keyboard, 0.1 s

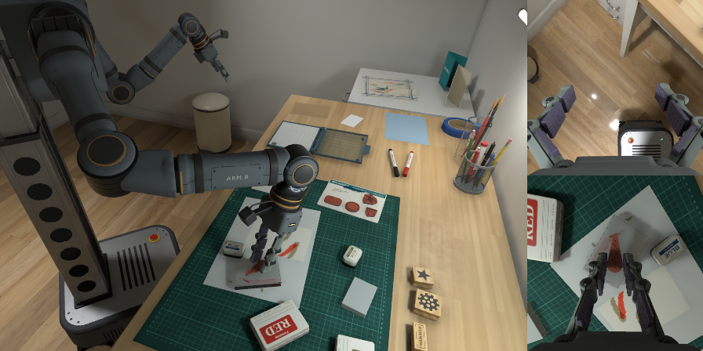R 0 597 484, -28 94 -20, -59 0 81, 23. L -148 516 1304, 45 87 21, 42 0 -91, 106. Camera 646, 0 61 79, 100 -1 0

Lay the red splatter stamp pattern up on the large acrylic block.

R> f2 x2
